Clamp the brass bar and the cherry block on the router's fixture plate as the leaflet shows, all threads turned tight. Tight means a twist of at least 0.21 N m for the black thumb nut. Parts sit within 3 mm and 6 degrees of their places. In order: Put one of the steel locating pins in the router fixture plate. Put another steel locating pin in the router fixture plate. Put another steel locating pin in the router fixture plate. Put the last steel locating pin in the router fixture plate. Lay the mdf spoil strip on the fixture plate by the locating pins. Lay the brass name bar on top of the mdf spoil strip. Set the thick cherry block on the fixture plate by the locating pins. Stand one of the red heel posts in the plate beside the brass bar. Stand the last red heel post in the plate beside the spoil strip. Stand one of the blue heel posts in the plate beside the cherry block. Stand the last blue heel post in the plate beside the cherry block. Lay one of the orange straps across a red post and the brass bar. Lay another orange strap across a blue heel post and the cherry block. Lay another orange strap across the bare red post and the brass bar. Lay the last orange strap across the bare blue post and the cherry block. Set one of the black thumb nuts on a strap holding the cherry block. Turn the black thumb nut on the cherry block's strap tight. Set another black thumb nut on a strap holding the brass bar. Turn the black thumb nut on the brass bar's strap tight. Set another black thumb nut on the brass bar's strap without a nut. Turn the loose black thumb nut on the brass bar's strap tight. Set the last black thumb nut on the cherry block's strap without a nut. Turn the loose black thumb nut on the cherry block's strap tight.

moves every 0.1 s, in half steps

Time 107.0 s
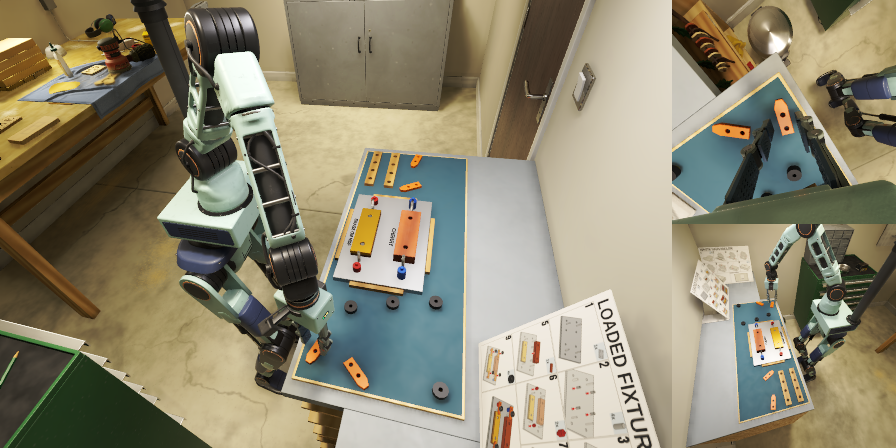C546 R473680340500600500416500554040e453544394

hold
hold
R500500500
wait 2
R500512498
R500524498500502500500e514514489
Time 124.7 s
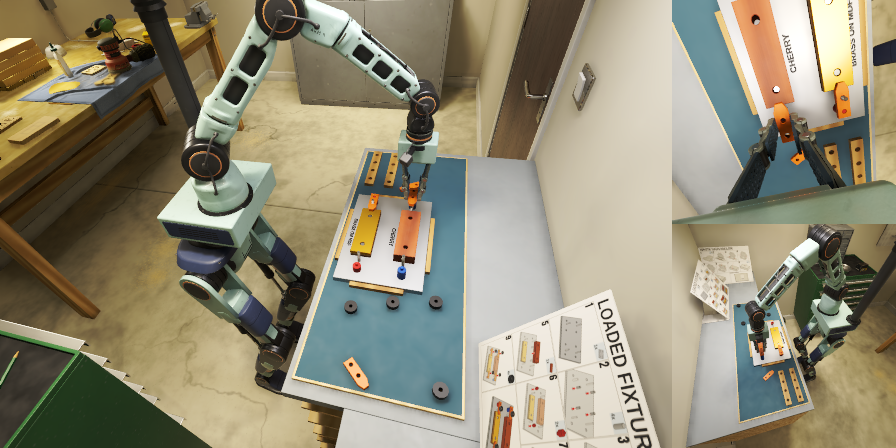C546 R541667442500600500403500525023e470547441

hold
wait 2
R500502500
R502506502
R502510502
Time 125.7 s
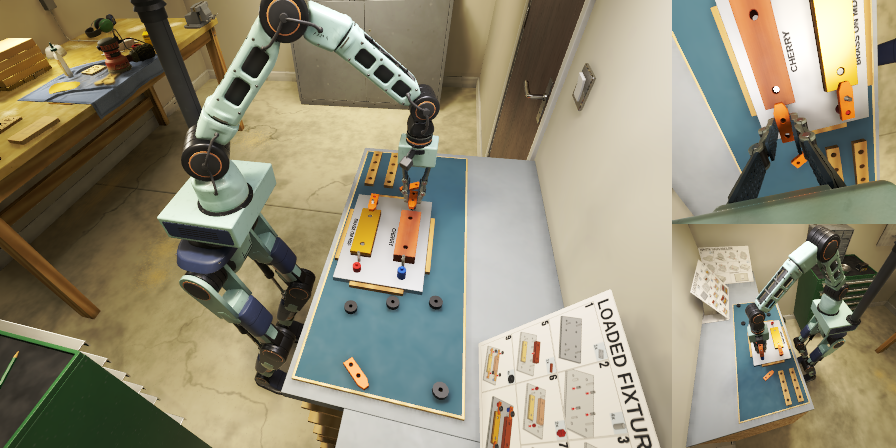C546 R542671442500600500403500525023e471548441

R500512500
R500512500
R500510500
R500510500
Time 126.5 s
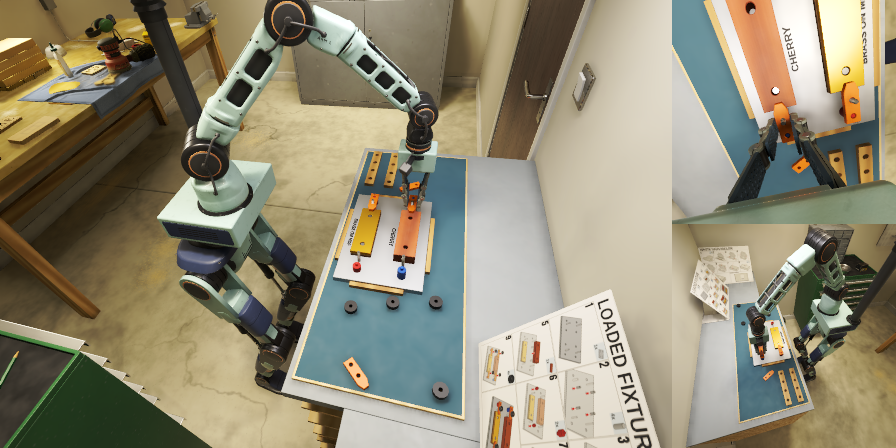C546 R542674442500600500403500525023e473550441

R500502500498500500513
hold
hold
hold
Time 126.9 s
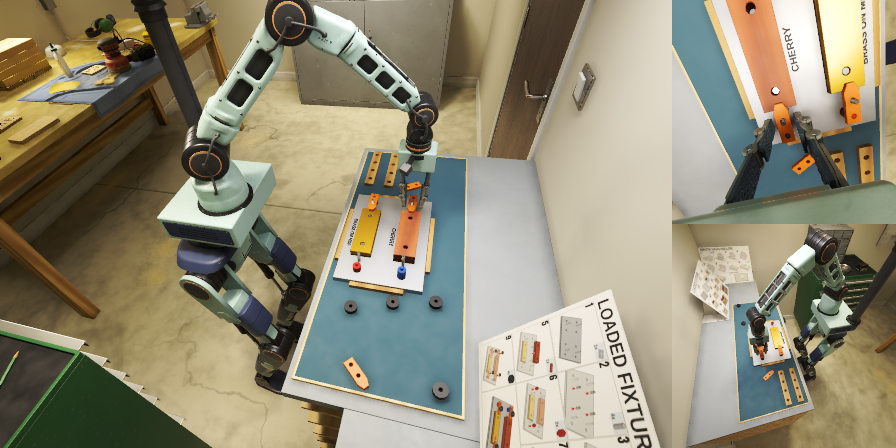C546 R542675442500600499403500525036e473550441

hold
hold
R500476500
R501456506500506500504
R504458536500532500500
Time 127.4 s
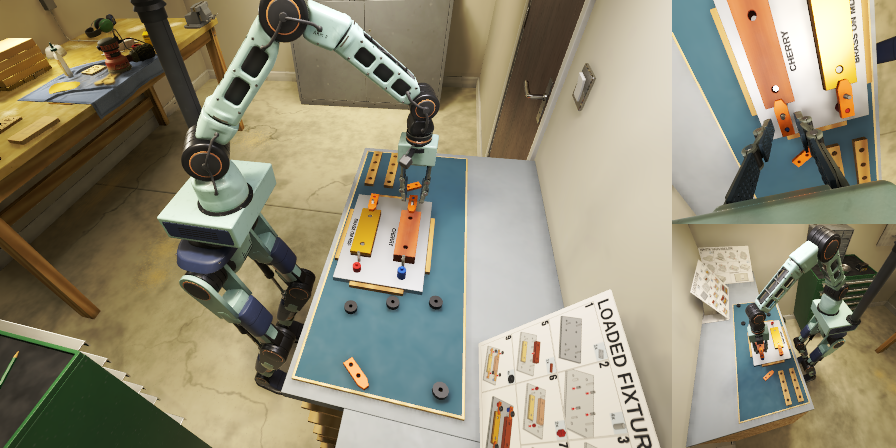C546 R542669443501600499404501529040e471548441

R508474570500560500500
R511488598500580500500
R512504603500588500500
R512528600500592500500
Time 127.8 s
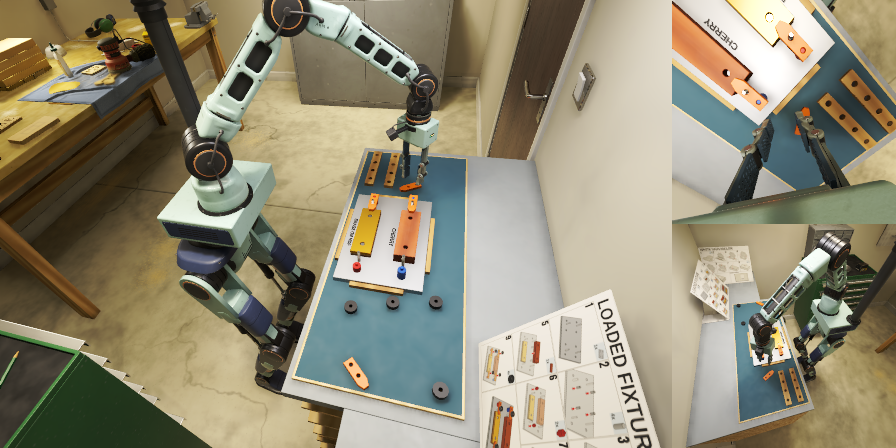C546 R544667464500600500438501579040e470550453

R511550583500586500500e515544573
R507560552500560500500
R502556524500534500500
R501534506502514498500
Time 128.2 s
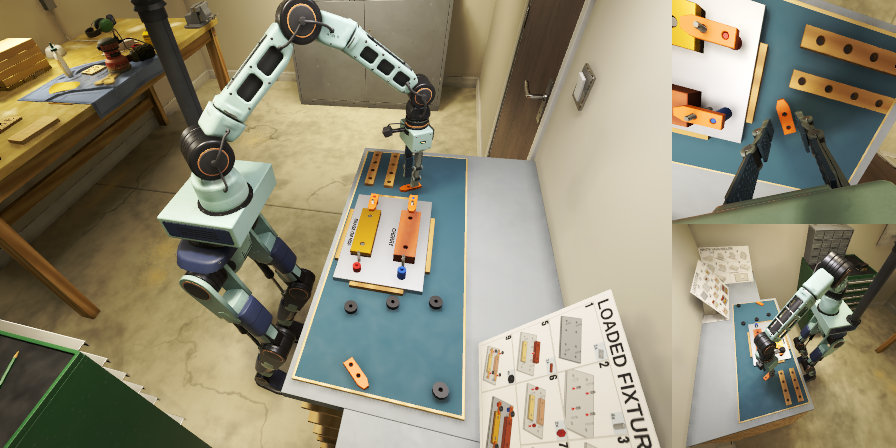C546 R546679474500600499473501596040e474559465

R500510500
hold
R500498500500500500500
hold
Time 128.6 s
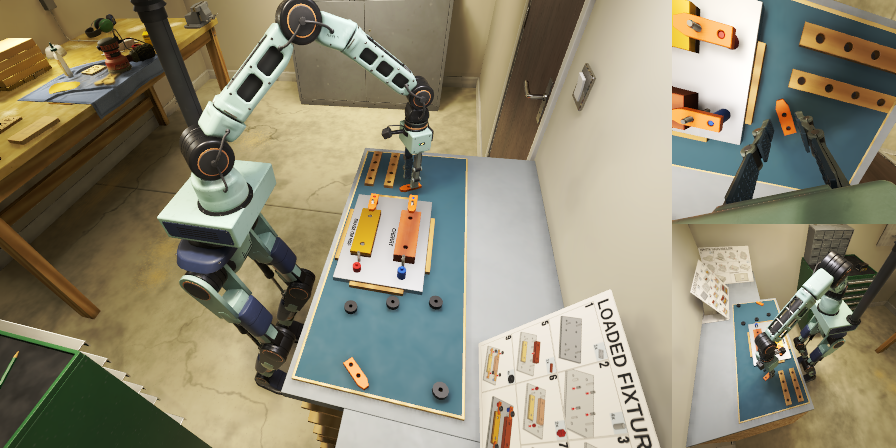C546 R546679474500600500474500596040e474560465

hold
hold
R500514502500498500500
R499526504500496500500
R499530504500496500500
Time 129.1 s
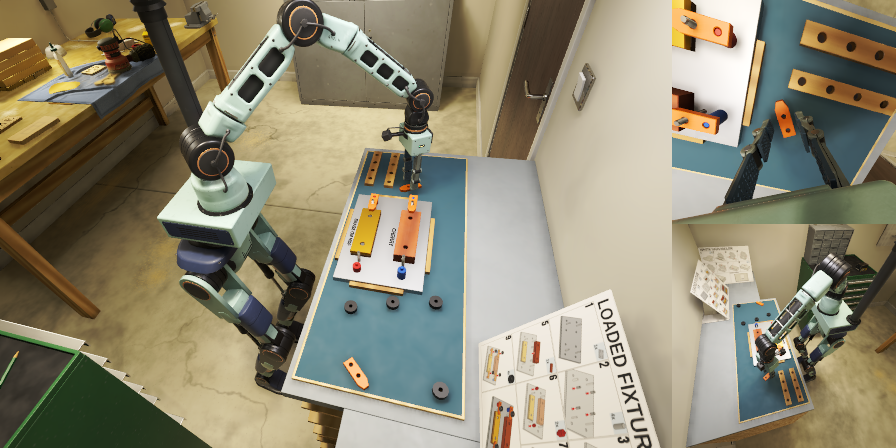C546 R545682474500600500472501596040e475561466

R500526500500498500475
R500516498
hold
hold
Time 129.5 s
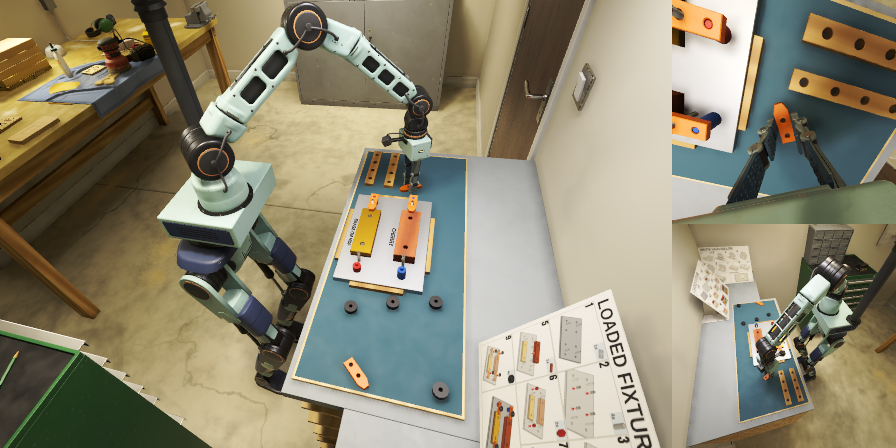C546 R545686474500600500471501596023e477563466

R500500500
hold
hold
hold
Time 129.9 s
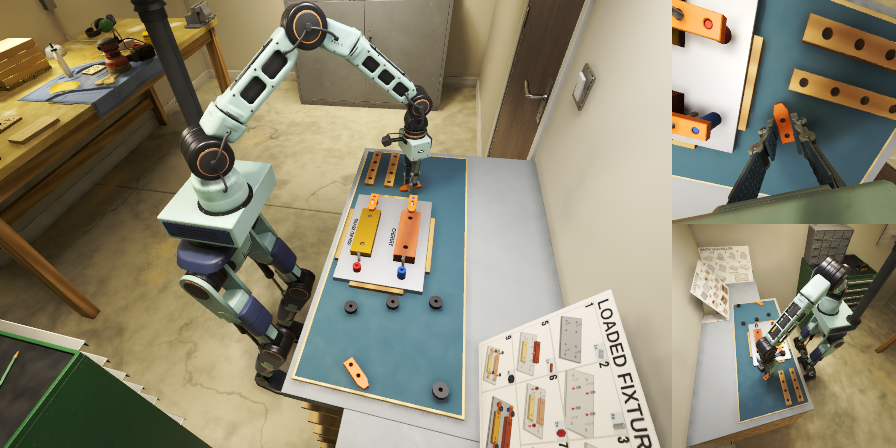C546 R545686474500600500471501596023e477563466

R500484500
R500464498500504500490
R491440485500526500500
R482426467500550500500
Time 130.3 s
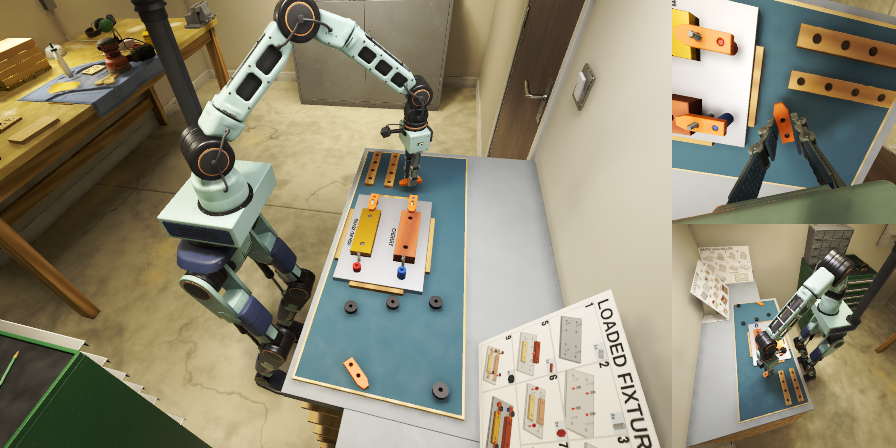C546 R544676472501600500485500599023e473558465

R465432439500566500500
R450452415500574502500
R442474401500576502500e458456479
R439488395500576502500e462466480
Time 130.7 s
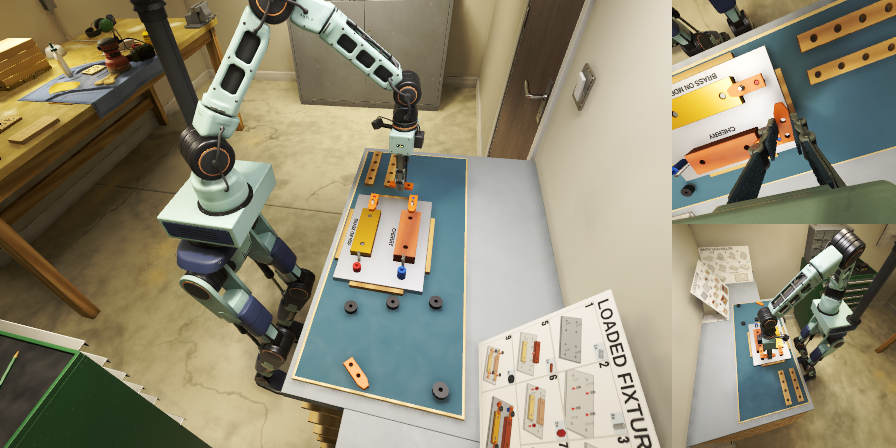C546 R533667453501600501539499592023e463547460

R439496397498576500500
R438498393498578500500
R438500393498576502500
R439500395498574502500
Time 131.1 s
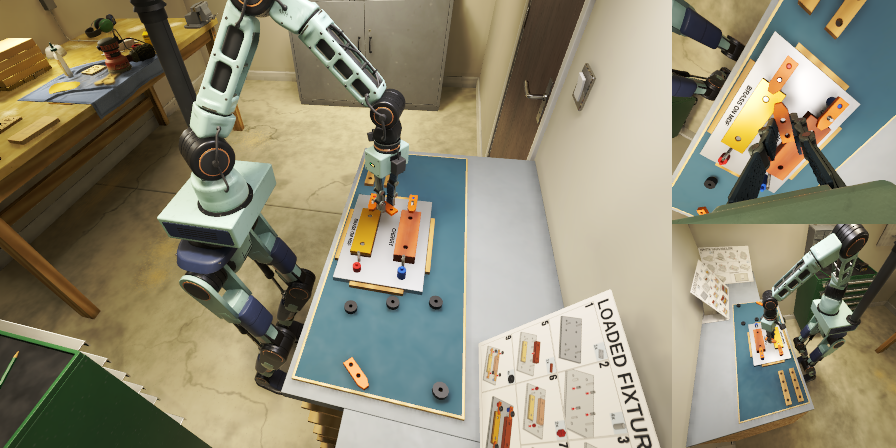C546 R519667430500600501584499555023e457541454

R439500395500576502500
R439500395500576500500
R439502395498574500500e501494482
R442504401498570502500
